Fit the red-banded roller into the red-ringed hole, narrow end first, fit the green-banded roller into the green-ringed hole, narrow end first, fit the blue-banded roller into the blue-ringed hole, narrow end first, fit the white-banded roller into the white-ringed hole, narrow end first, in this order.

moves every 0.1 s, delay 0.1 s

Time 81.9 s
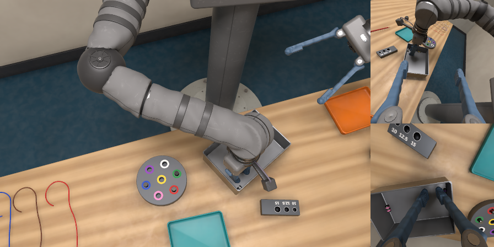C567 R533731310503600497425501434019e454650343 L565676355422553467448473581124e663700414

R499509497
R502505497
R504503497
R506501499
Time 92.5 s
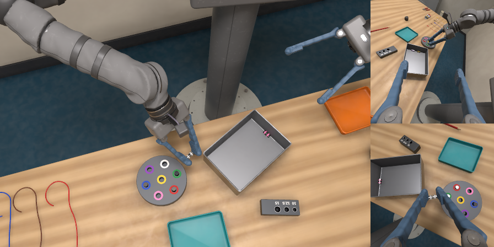C567 R498715317541583463434500425021e403639378 L565676355422553467448473581124e663700415

R479518504499489498500
R490524502
R497525501
R499520501
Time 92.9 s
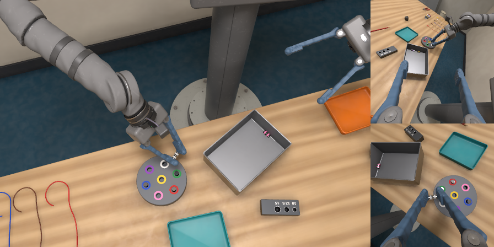C567 R491721319548582468444501417021e396641388 L565676355422553467448473581124e663700414

hold
R500505500
hold
hold
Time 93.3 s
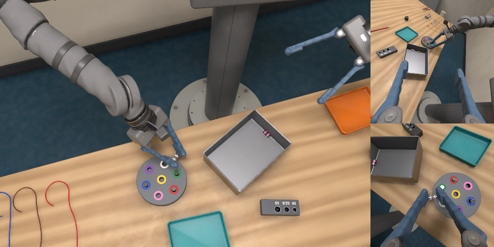C567 R491724319548582468444501417021e397643387 L565676355422553467448473581124e663700414

hold
R500501500
R500504500
R500507500
R499510500
R499509500
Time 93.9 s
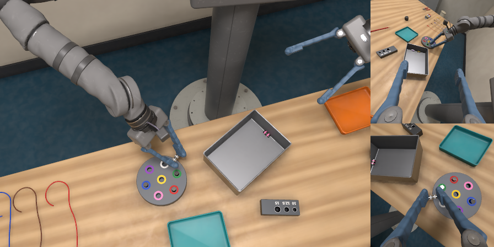C567 R491725319548582468444500417021e397643387 L565676355422553467448473581124e663700414

R499507500
R500504500
hold
hold
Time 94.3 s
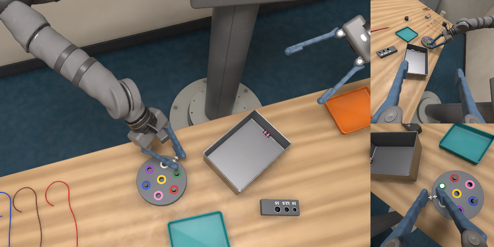C567 R491728319548582468444501417021e397644386 L565676355422553467448473581124e663700414

hold
R500500500500500500510
R500500500500500500508
hold
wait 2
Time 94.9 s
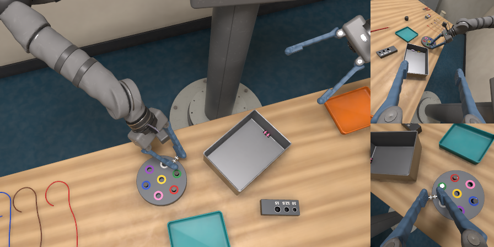C567 R491728319548582468444501417028e397644386 L565676355422553467448473581124e663700414

hold
hold
R500496500
R500492500
R500486500
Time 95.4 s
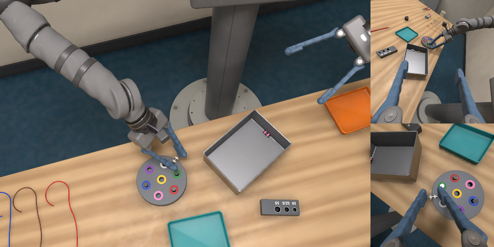C567 R491728319548582468444500417029e397644386 L565676355422553467448473581124e663700414

R500483500500500501494
R500487500501504502500
R501493501502510503500
R501500504504520505500
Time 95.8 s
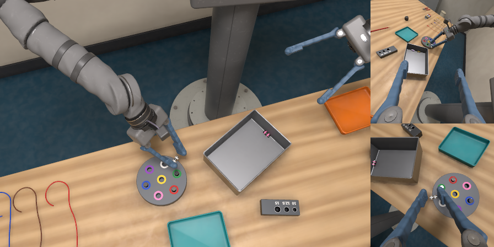C567 R491723319546583467442500418023e397643387 L565676355422553467448473581124e663700414

R501502504504529507500e513495479
R501503505503537508500e519495470
R501503504501542508500e527496461
R501502504497544507500e533499456
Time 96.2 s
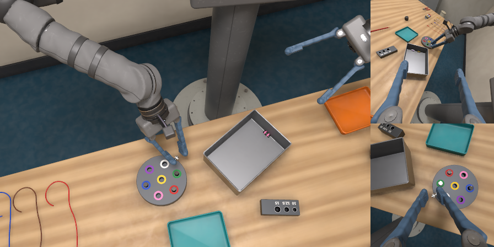C567 R491724320528587459419498441023e400642382 L565676355422553467448473581124e663700414

R501501505494544506500e541498451
R503501505492539504500e551481448
R503501505492534503500e565454446
R501501504491531503500e580438447
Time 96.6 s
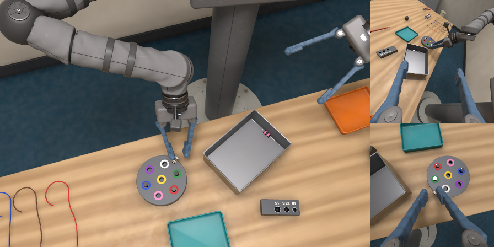C567 R492724322500585447402491485023e412640368 L565676355422553467448473581124e663700414

R499500504488533503500e597436450
R497500504484536502500e605453456
R498499505480537501500e607473463
R499500505479535501500e598494472
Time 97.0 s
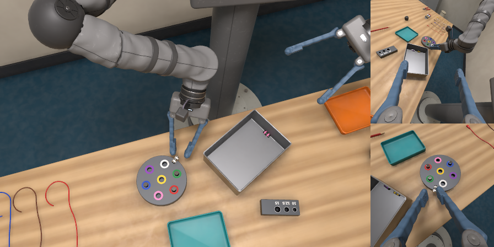C567 R492725323478577440403490523023e440622351 L565676355422553467448473581124e663700414

R500501505481529501500e580505481
R501504504485521500500e559511488
R501507503490513500500e538511493
R500509502e522510496
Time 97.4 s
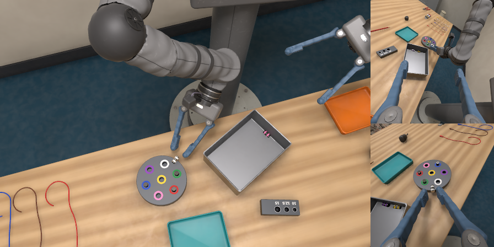C567 R492725325458563435415499553023e467621344 L565676355422553467448473581124e663700414

R500508501e511507498
hold
hold
R500501500
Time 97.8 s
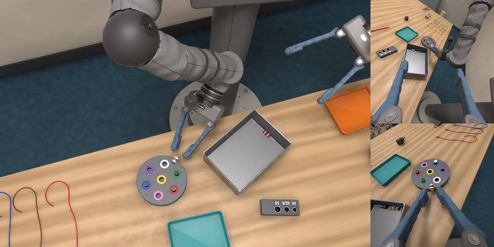C567 R492727325456561435417500556023e473623343 L565676355422553467448473581124e663700414

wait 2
R498504497500499500500e501499500
R496507495e502499500
R495510492500499499500e503500500
R496510492e503500500
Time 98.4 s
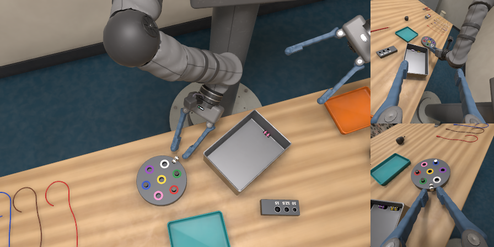C567 R491729324456561434417500556023e473624343 L565676355422553467448473581124e663700414

R497508494500499499500
R499505497500499499484
R499502499500499500500
R500500499501499501500
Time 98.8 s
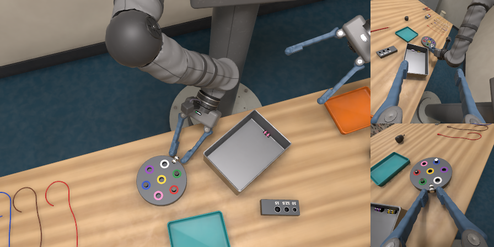C567 R490731322457562434416501555023e474624343 L565676355422553467448473581124e663700414

R500500500
hold
hold
hold
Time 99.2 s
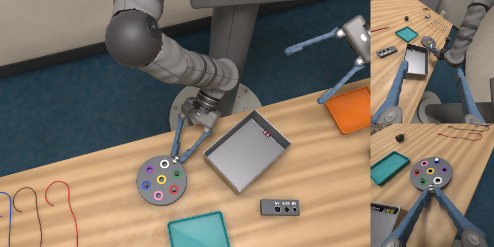C567 R490731322457562434416500554010e474624343 L565676355422553467448473581124e663700414

R500500500500500500504
hold
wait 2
R500494500
R499489500499500499500
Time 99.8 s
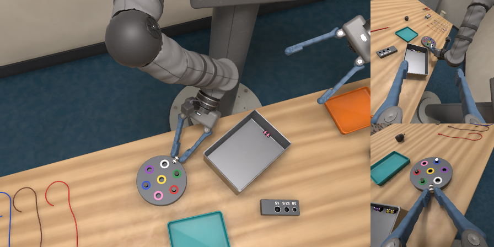C567 R490731322457562434416500554010e474624343 L565676355422553467448473581124e663700414

R499483499499502494500
R498482499498505487500
R496484497497511475500e444482513
R495487496496516463500e427483520
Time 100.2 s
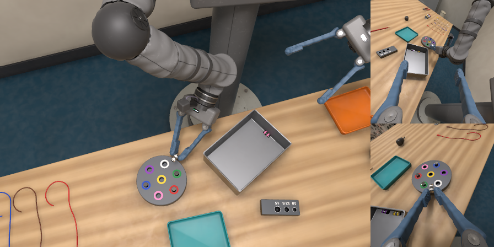C567 R490726322461564434418508557010e469620344 L565676355422553467448473581124e663700414

R494492494497522454500e409492529
R494496494499525450500e396508539
R494498494502527450500e392525548
R494499495504527451500e392547558
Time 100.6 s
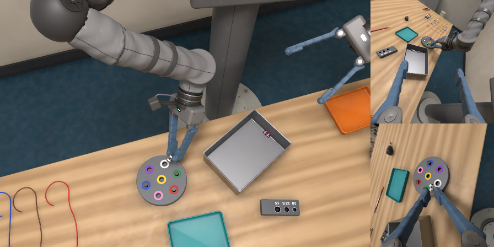C567 R488724320481578440448544573010e442617351 L565676355422553467448473581124e663700415

R495499495506528451500e399565567
R493499494509530451500e413573573
R491498493512531452500e432562572
R489497493515531453500
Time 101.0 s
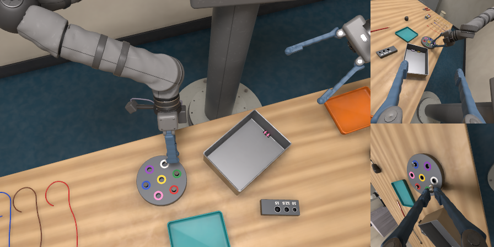C567 R487724319508586449503550586010e410634370 L565676355422553467448473581124e663700415

R490497494517531455500
R492497494519529458500
R494497495518524465500
R496498495514517474500
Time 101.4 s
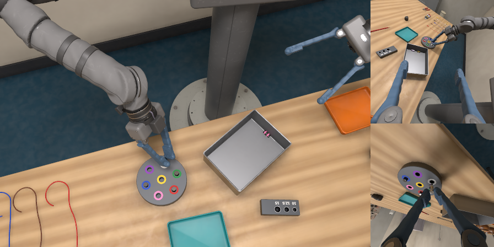C567 R484723317535584459552519583010e396646389 L565676355422553467448473581124e663700415

R498499497508510485500
hold
hold
hold
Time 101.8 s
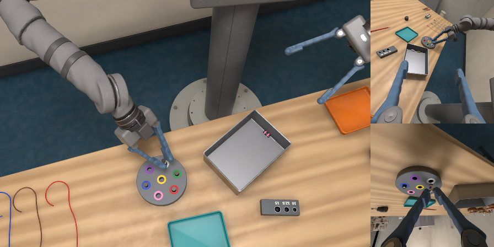C567 R483723316545581462563501577010e393647394 L565676355422553467448473581124e663700414

R500501500501500500500
R500504501
R500507501
R500511500e501507498
R500513500501500501500e502510498
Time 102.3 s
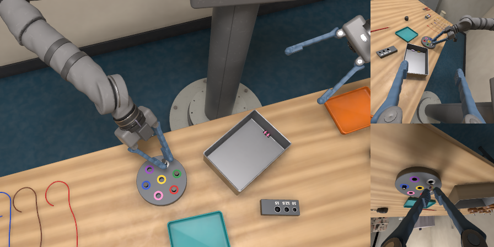C567 R483723316545581463563500577010e393648394 L565676355422553467448473581124e663700414

R500514500e502511497
R500511500e502508498
R500508500e501505499
hold
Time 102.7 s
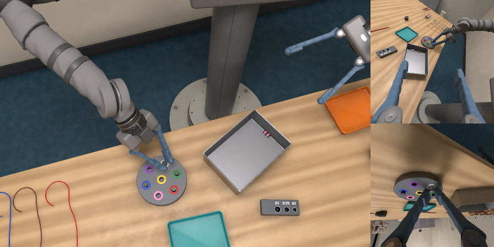C567 R483728316545582464563500577010e394651393 L565676355422553467448473581124e663700414

hold
hold
R500501500500500501512
hold
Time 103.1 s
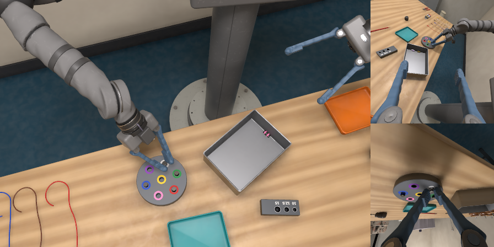C567 R483729316545582464563500577010e394651393 L565676355422553467448473581124e663700414

hold
hold
R500501501
R500497501
R500493501
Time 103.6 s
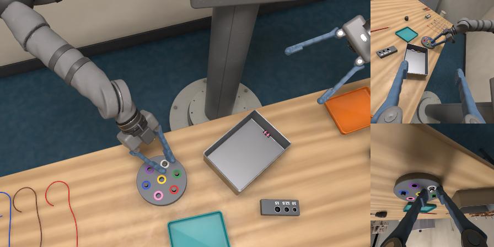C567 R483728316544582464563501577022e394651393 L565676355422553467448473581124e663700414

R500486500
R500481500500500500527
R498478501
R496476504
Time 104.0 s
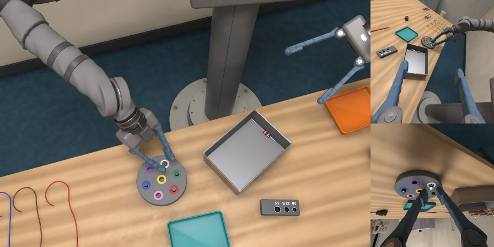C567 R483725316544582464563500577022e394650393 L565676355422553467448473581124e663700414

R492467508
R487456511
R484446512
R484446514
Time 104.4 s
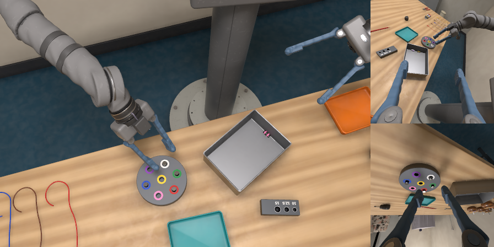C567 R481715318544582463563501577049e392648398 L565676355422553467448473581124e663700414

R487455511
R491467509
R495481504
hold
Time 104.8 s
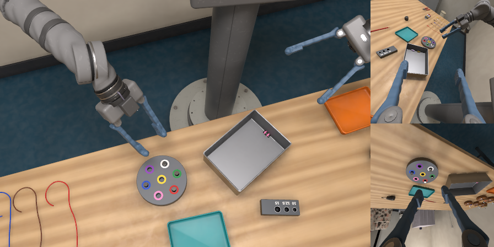C567 R476699322544582463563501577049e389644405 L565676355422553467448473581124e663700414

hold
hold
hold
hold
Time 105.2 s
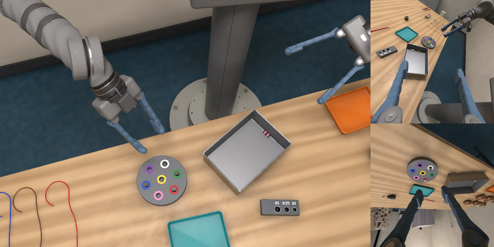C567 R475697322544582464563500577049e389644406 L565676355422553467448473581124e663700414

hold
hold
hold
hold
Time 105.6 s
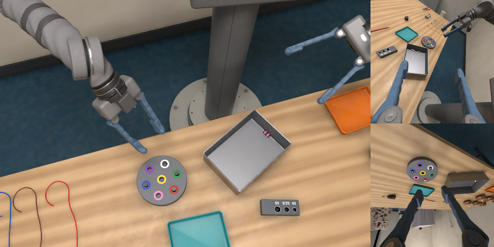C567 R475697322544582464563500577049e389644406 L565676355422553467448473581124e663700414

hold
hold
hold
hold
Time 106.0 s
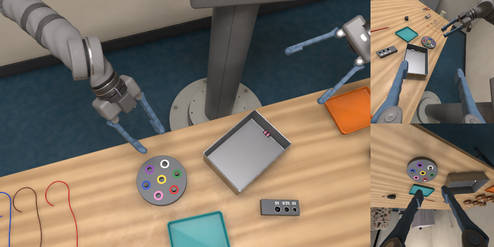C567 R475697322544582464563500577049e389644406 L565676355422553467448473581124e663700414

done
